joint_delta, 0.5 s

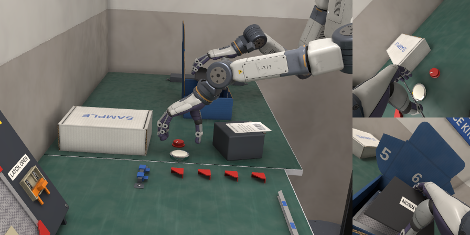R joints 9 14 -33 118 -14 -75 37, 524 -98 120, 28 0 -96, 96 -1 28, 96, tips 15 -21 118, 22 111 122, 4 110 124, -12 110 120, -28 102 104. L joints 52 58 -71 80 67 -36 9, 616 371 62, 0 0 -100, -97 26 0, 79, tips 15 0 124, 21 -94 125, 4 -93 126, -12 -94 122, -27 -95 107. Torso joints 772. Camera 615 1524 520, 2 -94 -33, -100 -3 5

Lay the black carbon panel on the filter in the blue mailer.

R508494488486502516496500t499508502i499485505m500496501r500494502l500500500 L500500500499502501498500t500501500i500501500m500500500r500500500l500500500
